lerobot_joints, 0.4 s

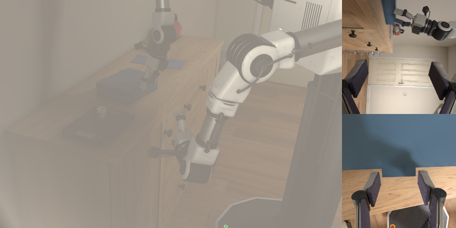R joints 119 29 121 46 31 -16, 448 -420 66, 17 -25 -95, -83 -56 0, 57. L joints 83 -9 68 87 -90 -75, 503 -44 79, -21 -98 -1, 0 -1 100, 89. Torso joints 738. Camera 956 846 647, -39 -80 -46, -91 41 5
{"right_j1.pos": 118.8, "right_j2.pos": 28.6, "right_j3.pos": 121.3, "right_j4.pos": 46.4, "right_j5.pos": 30.8, "right_j6.pos": -16.4, "right_grip.pos": 60, "left_j1.pos": 83.4, "left_j2.pos": -8.7, "left_j3.pos": 68.5, "left_j4.pos": 86.5, "left_j5.pos": -89.6, "left_j6.pos": -75.3, "left_grip.pos": 93, "t1.pos": 737.5}

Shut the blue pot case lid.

{"right_j1.pos": 119.5, "right_j2.pos": 28.6, "right_j3.pos": 121.9, "right_j4.pos": 47.1, "right_j5.pos": 30.9, "right_j6.pos": -17.0, "right_grip.pos": 67, "left_j1.pos": 83.4, "left_j2.pos": -8.7, "left_j3.pos": 68.5, "left_j4.pos": 86.5, "left_j5.pos": -89.6, "left_j6.pos": -75.3, "left_grip.pos": 93, "t1.pos": 737.6}
